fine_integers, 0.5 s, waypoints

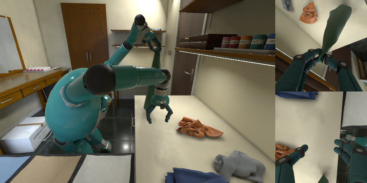R 504 -214 978, 0 0 -100, -99 -11 0, 69, tips 0 -44 145, 12 43 147, -12 42 147. L 507 174 1300, 57 11 -82, -63 70 -35, 0, tips 0 6 146, 12 -6 147, -12 -4 147. Base. Camera 432 -778 1347, -6 93 -36, 100 7 1
50367,-21412,97755,23357,-20986,-67,6947,0,-4386,14547,1151,4303,14699,-1151,4241,14697,50711,17399,129957,-10214,23240,-1824,0,0,620,14623,1152,-640,14742,-1151,-378,14672,0,0,0

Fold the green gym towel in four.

50369,-21334,97846,23358,-20987,-68,6999,0,-4417,14548,1151,4340,14700,-1152,4278,14699,50679,17392,130541,-7012,24181,-1426,0,0,-2418,12566,1152,1901,13283,-1151,1956,13314,25,-8,-3
